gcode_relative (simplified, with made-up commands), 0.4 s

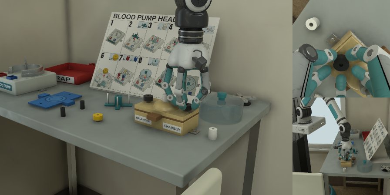R 574 -225 78, 0 0 -100, -9 100 0, 35, tips 0 -25 147, 24 -8 147, 15 20 146, -16 22 147, -24 -8 146. Base. Camera 2 -778 337, 59 75 -30, 79 -62 2

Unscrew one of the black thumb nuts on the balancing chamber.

G91 G1 X0.0 Y0.0 Z0.0 A0.2 B-0.4 C-44.0 S33.7
M100 (ring) 1.1 -0.2 0.2
